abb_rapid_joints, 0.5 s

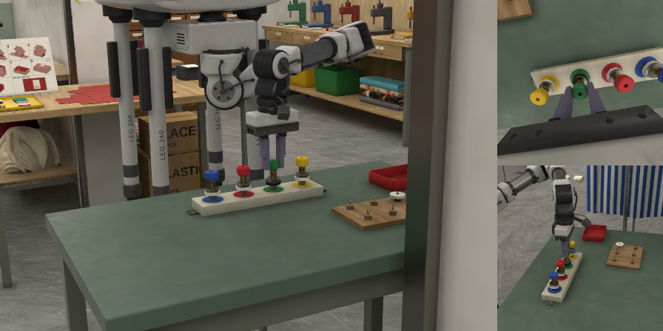R joints -55 109 82 127 70 85 -71, 604 -74 86, 0 0 -100, -2 -100 0, 26. Torso joints 574. Base. Camera 1895 -846 500, -84 46 -27, 49 87 -3
MoveAbsJ [-55.3,109.1,81.5,126.7,69.7,85.1,-70.8], vmax, fine, tool0;
g_MoveTo 26.3;
Set_torso [574.0];
Set_base [0.0,0.0,0.0];

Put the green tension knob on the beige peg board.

MoveAbsJ [-55.2,108.3,80.8,126.8,70.3,86.2,-135.6], vmax, fine, tool0;
g_MoveTo 15.5;
Set_base [-0.1,-0.1,0.0];
